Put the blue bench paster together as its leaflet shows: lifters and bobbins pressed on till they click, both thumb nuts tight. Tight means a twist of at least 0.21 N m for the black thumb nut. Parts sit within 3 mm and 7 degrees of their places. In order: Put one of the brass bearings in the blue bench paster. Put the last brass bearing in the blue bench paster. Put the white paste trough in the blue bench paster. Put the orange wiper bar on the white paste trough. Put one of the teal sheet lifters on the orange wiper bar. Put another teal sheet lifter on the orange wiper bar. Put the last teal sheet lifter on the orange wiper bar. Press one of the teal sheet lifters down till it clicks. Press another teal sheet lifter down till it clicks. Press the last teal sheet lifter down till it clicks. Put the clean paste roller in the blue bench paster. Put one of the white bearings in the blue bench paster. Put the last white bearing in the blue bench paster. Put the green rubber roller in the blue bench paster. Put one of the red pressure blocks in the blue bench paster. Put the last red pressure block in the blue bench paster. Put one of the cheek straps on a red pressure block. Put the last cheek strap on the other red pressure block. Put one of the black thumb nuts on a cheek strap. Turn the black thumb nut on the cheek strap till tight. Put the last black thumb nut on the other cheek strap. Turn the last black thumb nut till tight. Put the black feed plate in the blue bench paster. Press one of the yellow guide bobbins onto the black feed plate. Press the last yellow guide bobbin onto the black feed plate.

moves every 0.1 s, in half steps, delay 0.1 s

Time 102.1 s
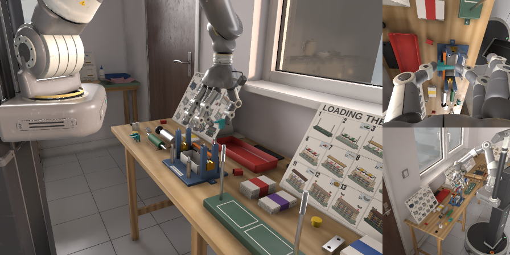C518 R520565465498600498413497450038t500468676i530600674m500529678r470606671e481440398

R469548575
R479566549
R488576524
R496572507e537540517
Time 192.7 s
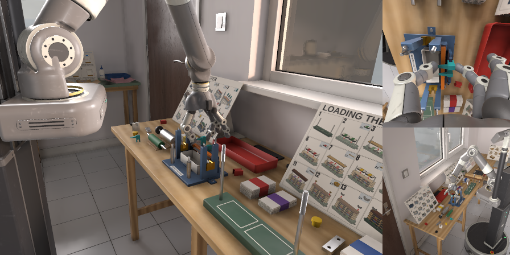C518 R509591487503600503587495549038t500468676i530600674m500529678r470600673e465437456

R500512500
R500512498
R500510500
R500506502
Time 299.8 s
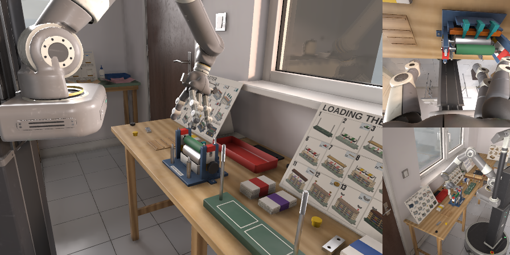C518 R494574493467591476550496414142t500418680i530622659m500583680r470625657e468441460

hold
R500496500t500501498i500502498m500497499
R497484503500498500500t500511499m500489499
R493470511500494500500m500489499
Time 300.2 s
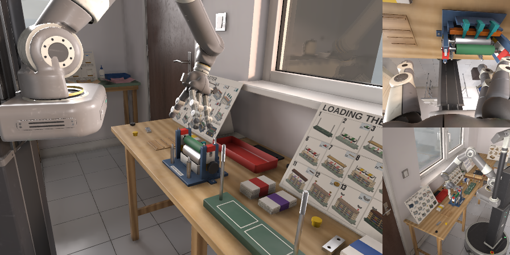C518 R494574493467591476550496414152t500408677i530622659m500589678r470625657e468441460

R480472532504484499500t500510499i500503497m500489500
R467482556509474498500t500508499m500488500e482492506
R460490569511468498500t500508500m500487500
R458494570511466498500t500507500m500488500
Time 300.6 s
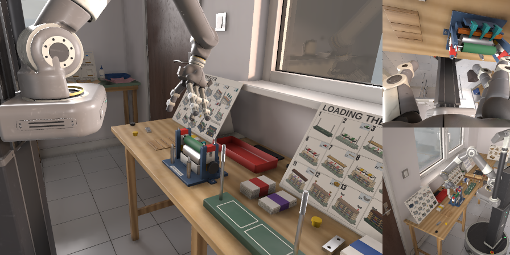C518 R489569501471593476560498420130t500422676i530621660m500574678r470625657e464438460

R458498568511466496500t500507500m500488500
R458500568511466496500t500507500m500488500
R458500568511468496500t500508500m500488500
R460498569513468499500t500508499m500488500
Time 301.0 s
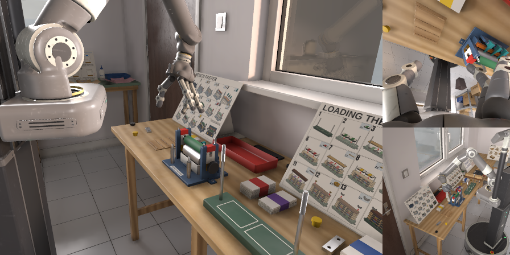C518 R480568516479595477580502439106t500430676i530621660m500559678r470625657e460439465

R460498567513468499500t500509500m500488495
R458500567511466496500t500509500m500488490
R458500568511466496500t500510500m500487483
R460500569513468497500t500510500m500488487
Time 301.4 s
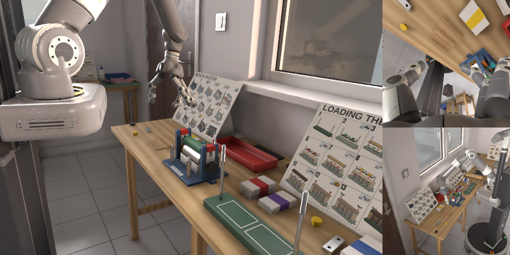C518 R471568532487597480592505462081t500439676i530621660m500543673r470625657e456441471

R460500567513468497500t500510500m500489492
R458498567513468499500t500511494m500497498
R458498568511466498500t500512489m500496499
R460502569511466496500t500512485
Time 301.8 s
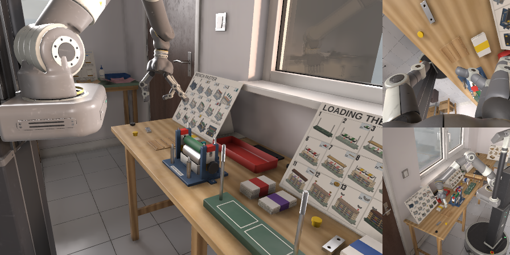C518 R462568547493599487599505488057t500450675i530621660m500530660r470625657e452444476

R460506569513468497500t500513486
R461514565513468497500t500510491
R461530565513468497500t500507496e497534532
R462550561511470498500t500496505i500503497m500495498r500499501
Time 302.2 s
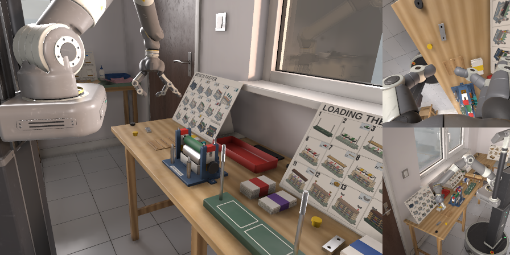C518 R453569563498600493599503514039t500466659i530621660m500528660r470625657e449449483

R473574545509478498500t500493504i500504496m500499500r500499500
R483592529506486499500t500502500r500500499
R493596511m500502501r500501499
R500592502
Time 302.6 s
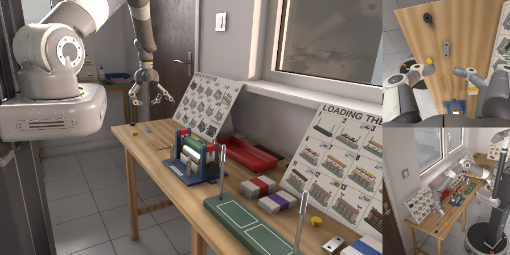C518 R447588574500600499595501533038t500466660i530620661m500527660r470624657e449464494

R502578498
R503562497
R501542496502500498500
R500526498
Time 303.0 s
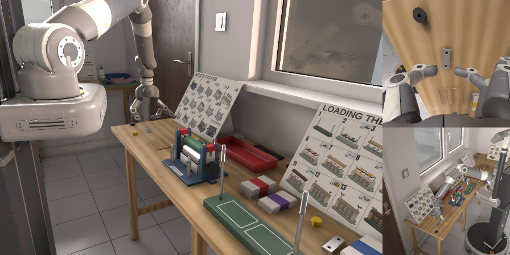C518 R447602574500600499595501532035t500469658i530620661m500527660r470625656e449471498

R500514500
hold
hold
hold
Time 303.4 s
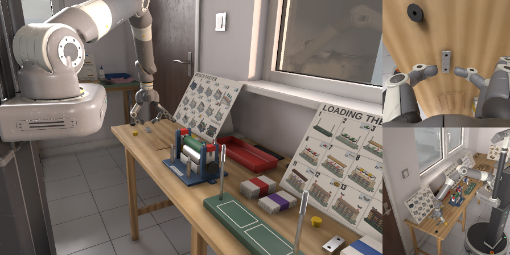C518 R447606574500600500595500533034t500470658i530620661m500527660r470625657e449473499

hold
hold
R500514498
R500528498
R500536498500500502500
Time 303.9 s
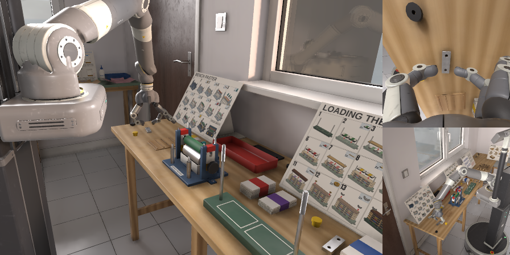C518 R447609574500600500595500532034t500470658i530620661m500527660r470625657e449475500

R500534498
R500526498
R498520500t500504499m500496500
R500510500t500512499m500488500
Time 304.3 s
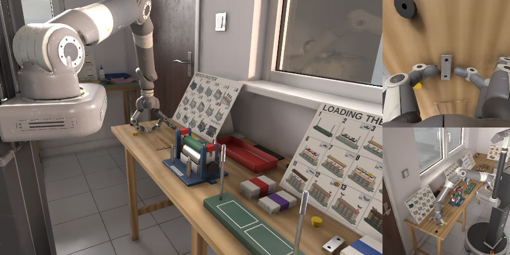C518 R447615574499600499595501532034t500470658i530620661m500527660r470625657e450478501

Rt500511500
Rt500510500m500495500
Rt500496500
Rt500498498i500502498m500494497r500497503
Rt500501497i500499501m500487494r500493506
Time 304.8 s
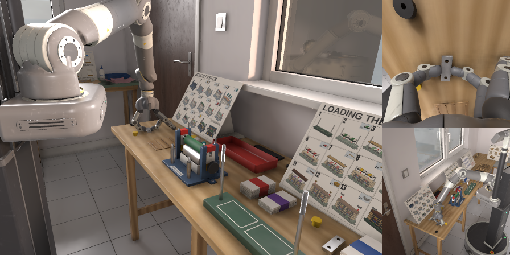C518 R447615574500600500595500533018t500479658i530621660m500520660r470625657e450479502

Rt500506495i500495504m500485492r500493506
Rt500507496i500492506m500488494r500492506
Rt500510496i500490507m500487494r500492506
Ri500491507r500492506
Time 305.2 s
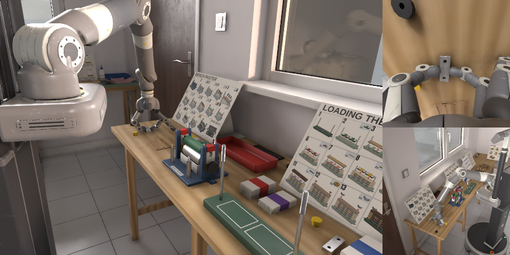C518 R447616574500600500595500532016t500476657i530618663m500515659r470619662e449479502

Rr500492506
R495506497t500509496i500494504m500486493r500492505
Rr500492505
hold
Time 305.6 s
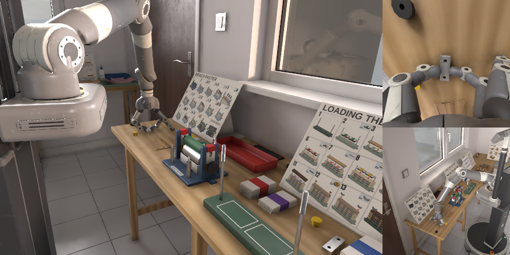C518 R447615574501600501595498532015t500478657i530614666m500516660r470614666e449478502

R497500497i500493505r500492505
R497490497t500509496i500492505r500492505
R497478497r500492505
R500472498i500497502r500492505
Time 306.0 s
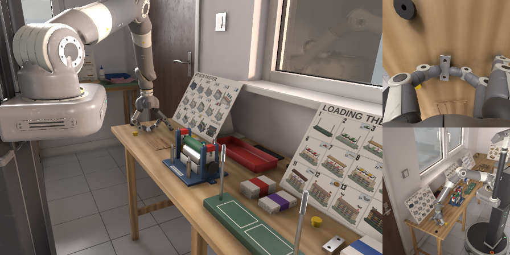C518 R447614574501600500595499533015t500477657i530610669m500516660r470608669e449477501

R502474500i500496502r500492505
R500482500
Ri500497501r500496502
R500498500i500497501r500499500
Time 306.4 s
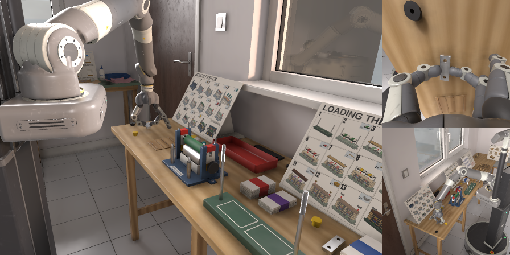C518 R447609574500600500595500533015t500478657i530603673m500516660r470599675e449474500

Ri500496502
Ri500495502r500499500
R500496500i500495502r500497501
R500480500
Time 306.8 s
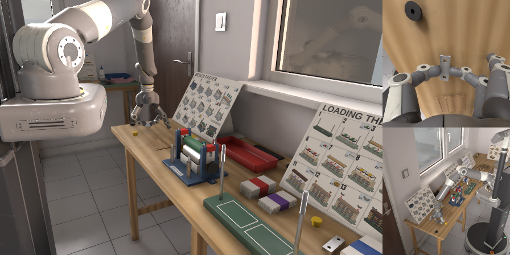C518 R447609574499600500595501532015t500478657i530599675m500516660r470598675e449474500

R500462498
R500436498e502460480
R500416498e502450472
R502402498500502500500e497444469
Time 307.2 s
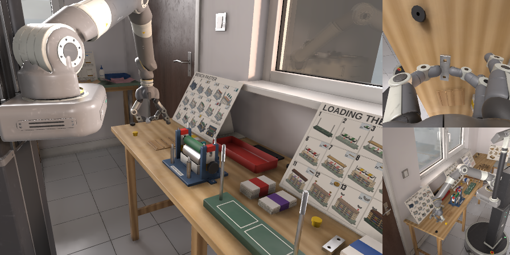C518 R447600574499600500595501532015t500478657i530595676m500516660r470595676e449469497

R504398493500504500500e496442464
R512404476500512502500
R524416456500520502500
R536438440499528504500
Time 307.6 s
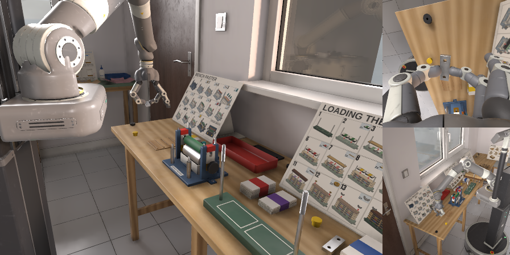C518 R448579571499600501596500528015t500478658i530595676m500516660r470595676e449455488

R540460433499534504500
R542482430499534504500
R543492428499534504500
R541498427499534504500
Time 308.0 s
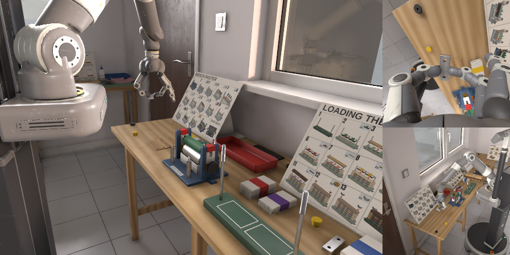C518 R456569557497600502600503504015t500478658i530595676m500516660r470595676e451442476

R541500427499534504500
R543500428500536502500
R542500430502536502500
R541500429501534504500
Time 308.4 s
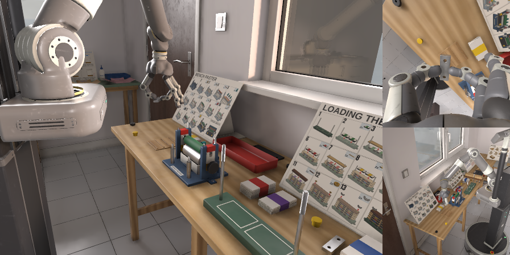C518 R466569541496600503597505477015t500478658i530595676m500516660r470595676e452435465

R541500427499534504500
R541498429500534502500
R541498429502534502500
R541500427501534504500
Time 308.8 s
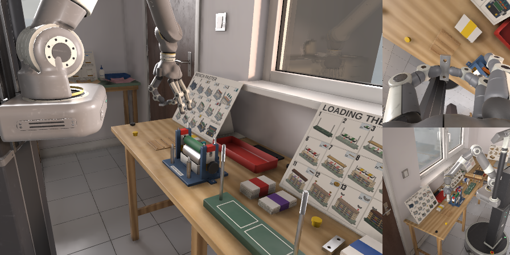C518 R475569525494600506587508452015t500478658i530595676m500516660r470595676e452430456

R541500427499534504500e507486459
R541502429500534502500
R541502429500534502500
R541504429500534502500
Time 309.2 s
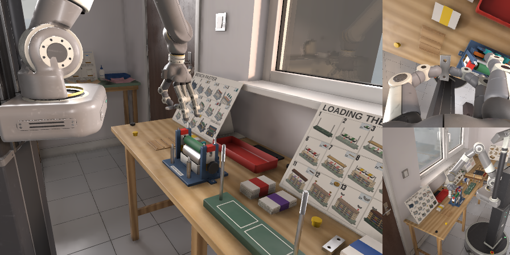C518 R484569509494599509571510430015t500478658i530595676m500515660r470595676e453427447

R538510433502532502500
R528522447502524502500
R520530464500516502500
R510530484
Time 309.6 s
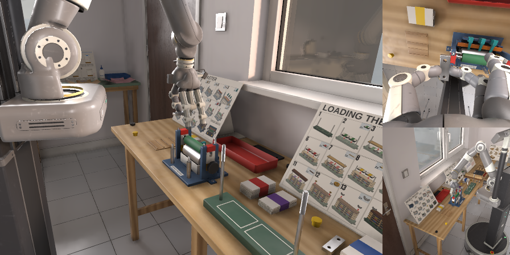C518 R492571495494599511553513416015t500478658i530595676m500515660r470595676e455426441

R503522497500502500500
R500512500
hold
hold
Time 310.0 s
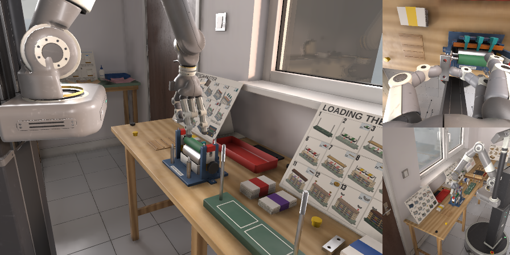C518 R493576493494599511549513414015t500478658i530595676m500515660r470595676e459428442

hold
hold
R500506498504502501500
R500514498506502501500
R500518498
